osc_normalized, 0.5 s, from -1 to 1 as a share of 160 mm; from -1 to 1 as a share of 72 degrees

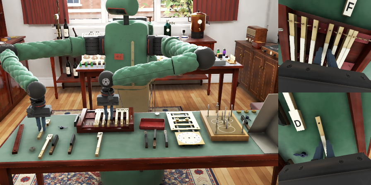R 763 -349 822, 0 0 -100, 18 -98 0, 11. L 652 -23 847, 0 0 -100, 14 -99 0, 17. Base. Camera 2026 288 1490, -93 -10 -34, -10 99 -1

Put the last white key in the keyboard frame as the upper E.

[-0.027, 0.054, 0.358, 0.001, -0.001, -0.007, 1.00, 0.098, 0.004, 0.212, 0.000, 0.000, 0.000, 0.27, 0.000, 0.000, 0.000]
